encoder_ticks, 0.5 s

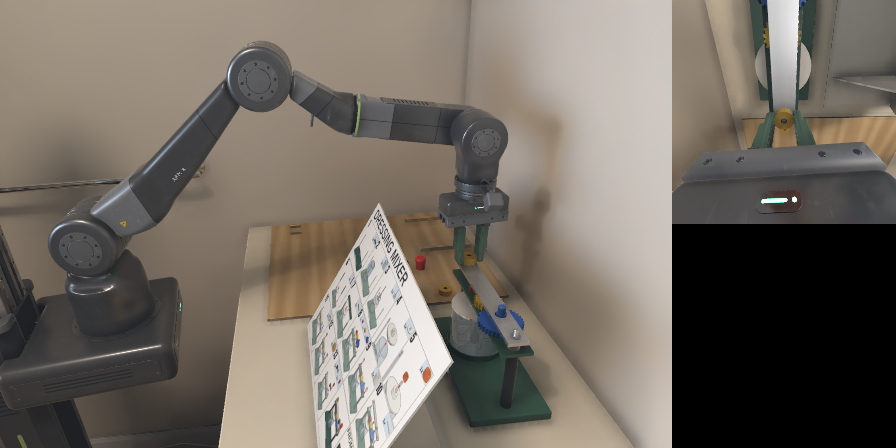R joints 10 58 41 0 81 84, 728 -185 170, 0 0 -100, -100 7 0, 27. Torso joints 531. Base. Camera 332 -893 632, 19 88 -44, 97 -23 -5
2162,2712,2509,2047,2971,3002,27,531,0,0,2048

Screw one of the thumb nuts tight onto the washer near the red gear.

2162,2713,2508,2049,2972,3717,22,531,0,0,2048
